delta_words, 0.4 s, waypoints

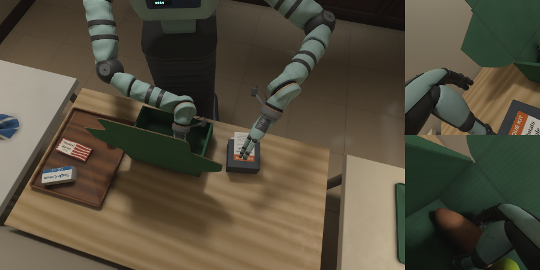R -103 877 281, -6 97 -21, -27 -22 -94, 53, tips 13 6 105, 18 72 105, 3 72 106. L 137 709 265, -13 97 -22, 49 26 83, 81, tips 13 10 103, 20 -89 104, 5 -89 105. Base. Camera 903, -2 92 39, 100 2 0

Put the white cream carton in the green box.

R up 32 away 2 open 1t500500500i500499500m500500500 L right 0 tipaway 0t500500500i500500500m500500500 B500500500
